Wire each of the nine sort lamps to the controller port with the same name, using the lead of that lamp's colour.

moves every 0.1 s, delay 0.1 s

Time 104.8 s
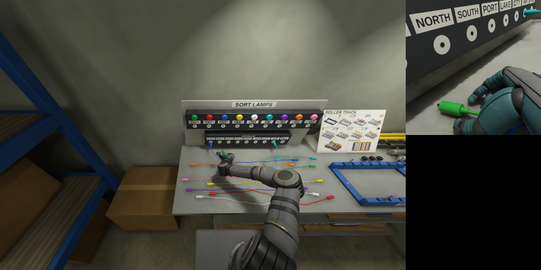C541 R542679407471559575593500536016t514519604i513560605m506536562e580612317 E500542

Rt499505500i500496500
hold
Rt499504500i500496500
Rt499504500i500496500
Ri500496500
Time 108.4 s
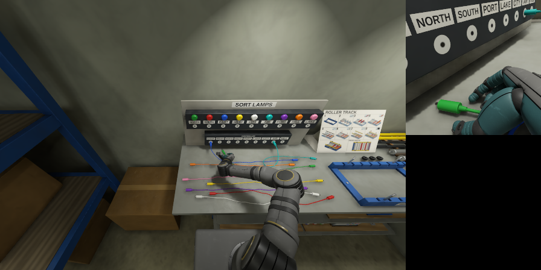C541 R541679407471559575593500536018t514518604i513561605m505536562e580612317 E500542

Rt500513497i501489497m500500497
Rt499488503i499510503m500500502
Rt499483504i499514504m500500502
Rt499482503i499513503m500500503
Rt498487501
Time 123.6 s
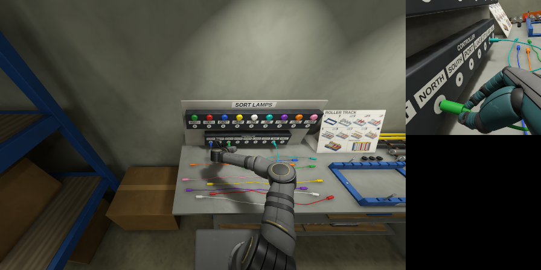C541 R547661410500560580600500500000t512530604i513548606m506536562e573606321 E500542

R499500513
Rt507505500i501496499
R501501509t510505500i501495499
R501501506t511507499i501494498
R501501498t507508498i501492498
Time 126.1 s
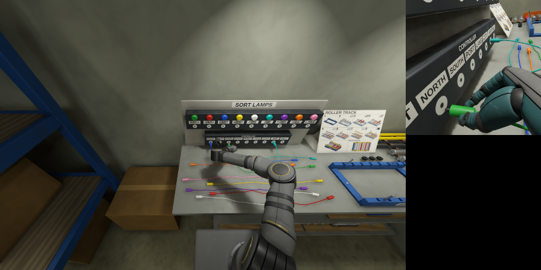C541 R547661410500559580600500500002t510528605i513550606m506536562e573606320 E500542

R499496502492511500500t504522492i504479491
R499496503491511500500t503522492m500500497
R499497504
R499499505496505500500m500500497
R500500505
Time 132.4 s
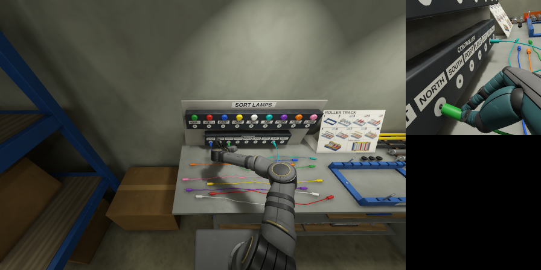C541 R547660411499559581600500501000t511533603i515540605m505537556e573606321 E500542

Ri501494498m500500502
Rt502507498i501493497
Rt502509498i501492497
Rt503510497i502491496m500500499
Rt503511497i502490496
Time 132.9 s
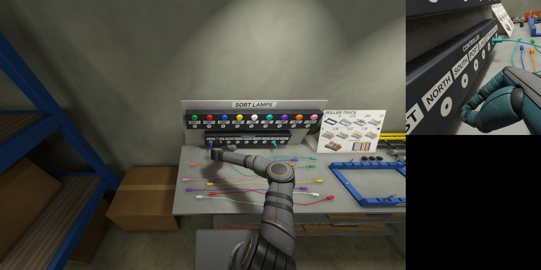C541 R547660412499559581600500501000t511533604i514540605m505537558e572606321 E500542

Rt503511496i502489495
R500500494t503507498i500493497
R501500486t502496500i499504500m500500503
R501500473t502486501i499517501m500500505
R502499461t501484501i498520501
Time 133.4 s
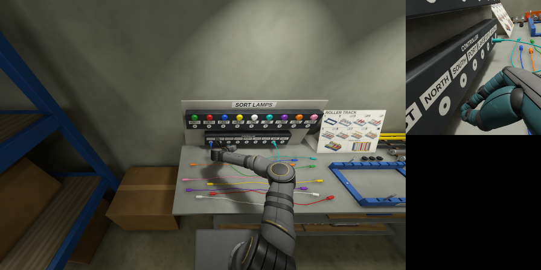C541 R547660410499559581600500501000t511534604i516541605m505537558e573606320 E500542

R500500454t500488500i497516500
R501500451i498507500m500500501e519492486
R501500458e517495487
R501500467t501500500
R501499480i500499500
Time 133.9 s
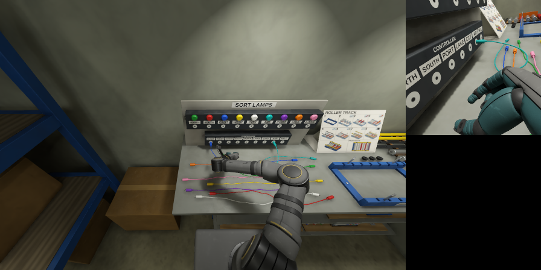C541 R547660392499559581600500501017t512519604i513560606m505537562e582602314 E500542

R500499490
R500500496
hold
hold
hold
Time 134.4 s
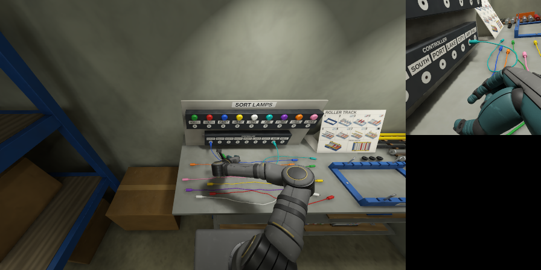C541 R547660389499559581600500501017t513519604i513560606m505537562e582602314 E500542

R499502501500497500500
R497505502500494500500
R494509503500489500500
R492513504500484500500
R490516505500481500500
R489517506500479500500
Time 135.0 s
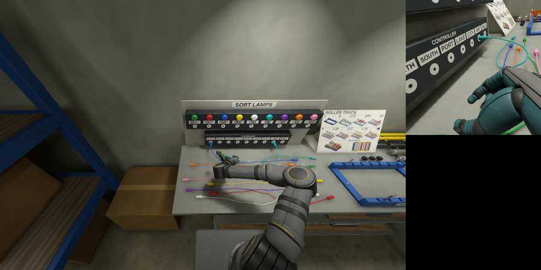C541 R544664390487559580599499516017t513519604i513560606m505537562e584601312 E500542

R488516505499480501500e510502492
R490515504499481501500
R492512503500485501500
R494508503500489500500
R497504502
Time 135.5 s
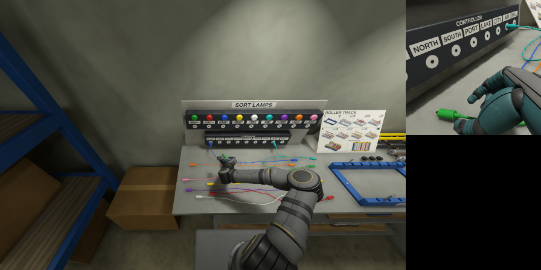C541 R540670391469559575593500538017t513519604i513560606m505537562e586602310 E500542

R499502501
hold
hold
hold
R500504509
R501508518
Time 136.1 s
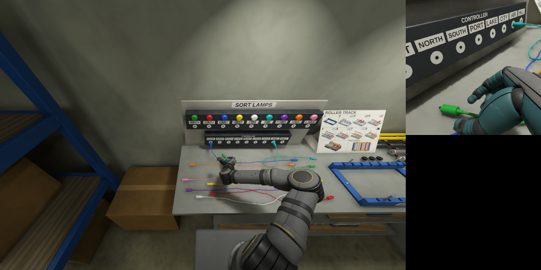C541 R539671392467559574591500541017t513519604i513560606m505537562e587602310 E500542

R501513527
R502516531
R501517529500499500500
R501517523
R500514515
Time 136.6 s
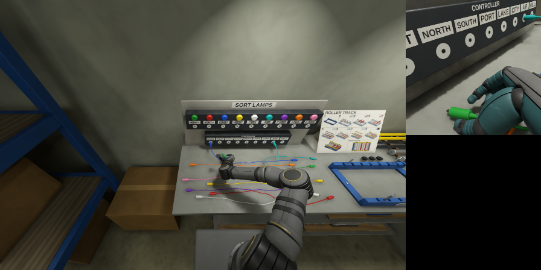C541 R540676402467559573591500541017t513519604i513560606m505537562e583606314 E500542

R500512508
hold
hold
hold
R500501500
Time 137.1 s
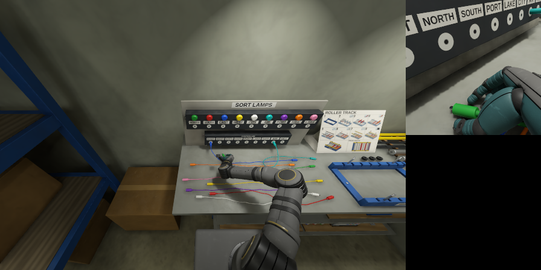C541 R539680405466559573591500542017t513519604i513559606m505537562e581610316 E500542

hold
Rt499500501i499500500
Rt499504501i499494500
Rt499504500
Rt499506500i500493500
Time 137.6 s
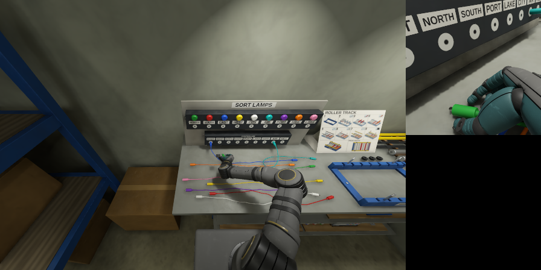C541 R539680405466559573591500542014t514520605i513558606m505537562e581610316 E500542

Rt499506499i500492499
Ri500492500
Rt499505500i500493500
Rt499500500
Rt500506498i501492497m500500499
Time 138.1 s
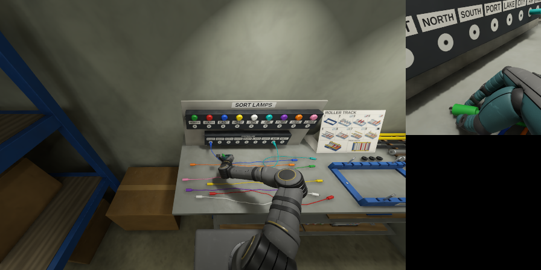C541 R540679405466559574591500542005t513526605i513550607m505537562e581610316 E500542

Rt501513496i503486494m500500497
Rt501518493i503482491
Ri503484493m500500497
Rt501518494i502482492m500500497
hold
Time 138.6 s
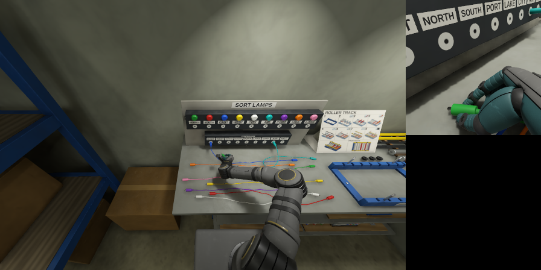C541 R539680405466559573591500542003t514527604i516548606m505537559e581610316 E500542

Rm500500497
hold
hold
Rm500500498
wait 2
Rm500501498
R500495500
R501485500e505494496
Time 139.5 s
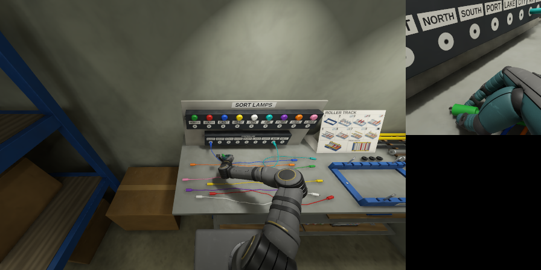C541 R539680405466559573591500542004t514526604i513548605m505538553e581610316 E500542

R501473499500502500500t501515495i503485494e507487494
R503465497500505500500t500510497i502490496e506483494
R505463495501509500500t500508498i501491497e501480497
R508465494501514500500e498482499
R510470492500518500500
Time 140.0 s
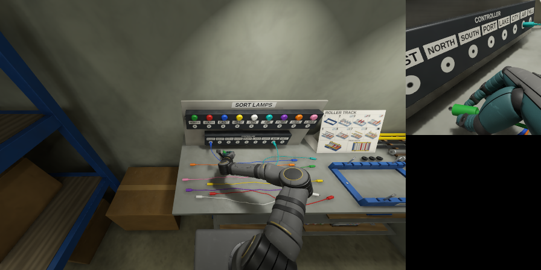C541 R541669404471559575593500536005t513526604i514548605m505538553e582605314 E500542

R511474490500521500500
R511478492500522500500t501510498
R510483497500520500500t501512497i502489496
R508490506500517500500t501514496i502487495
R506496516500512500500t501509497i501491497
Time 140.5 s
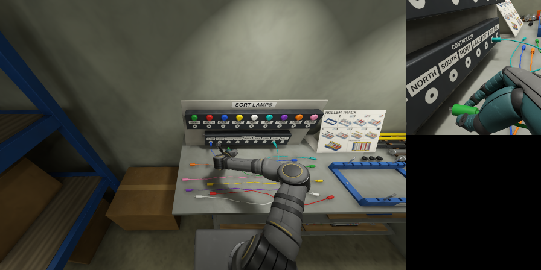C541 R545659401492559581600500510005t513526605i513548605m505538552e579601316 E500542

R504501522500508500500
R502504524
R501505520
R501503512
hold
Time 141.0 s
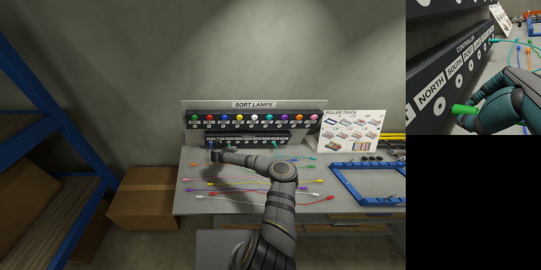C541 R547660410499559581600500501005t513526604i513549606m505538552e573604320 E500542

hold
hold
R501500504500501500500
R501500506499502500500
R501500508
R500499508
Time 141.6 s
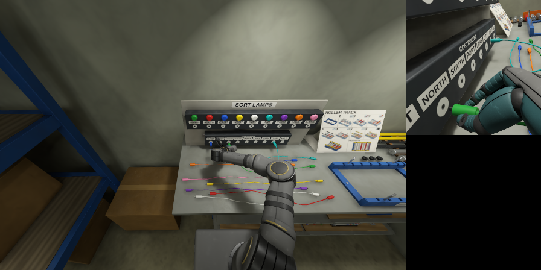C541 R547660411500559581600500500005t513526604i513549606m505538552e572604321 E500542

R500499507500501500500
R500499506
R500499505500502500500t502509498e495505503
R499499504500503500500e495507503
Ri502490497e495505503
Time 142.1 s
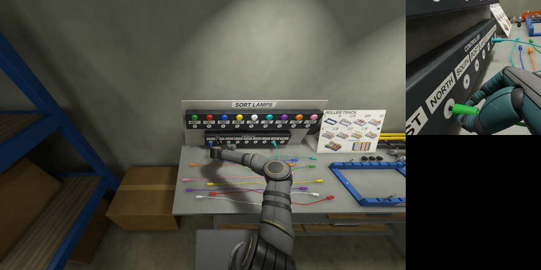C541 R547660414502559581600500498005t513526604i513549606m505538552e570605322 E500542

R500500503t503511497i502488496
Rt503513496i502486495
Rt503515495i502485494
Rt503517494i503483493
Rt504518494i504482492
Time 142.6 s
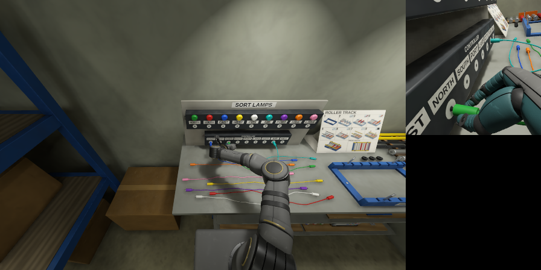C541 R547660414503559580600500496004t513526604i513548606m505538552e569606323 E500542

R501500502501499500500t505527489i506473486m500500501
R502500503502496500500t506535482i508466478
R502500504502497500500t506536480i508466477
R500500507501501500500i508465477
R498500509501505500500m500500499
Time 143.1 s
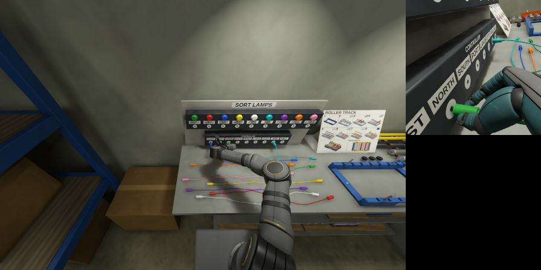C541 R547660414501558581600500498003t513528604i513548605m505538553e570606322 E500542

R497500510500507500500
R497500510500506500500
R498500509500504500500
R498501508
Rt507533481i508463476
